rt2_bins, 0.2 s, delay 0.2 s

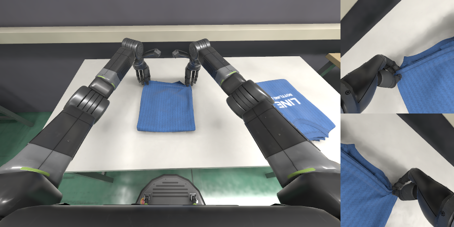R 654 -100 28, -37 5 -93, 93 1 -37, 0, tips 16 39 125, 22 51 126, 8 53 126, -12 47 122, -27 49 109. L 655 136 33, -36 -6 -93, -93 -1 36, 0, tips 18 -46 122, 24 -59 126, 3 -55 126, -12 -50 122, -27 -52 109. Base. Head 0 52. Camera 103 0 536, 56 0 -83, 0 -100 0

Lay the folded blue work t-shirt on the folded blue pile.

0 128 128 128 128 128 128 255 128 128 128 128 128 128 128 128 128 128 128 128 128 128 128 130 128 129 128 124 128 225 125 163 142 129 103 135 128 108 132 128 110 129 127 113 129 128 128 128 128 128
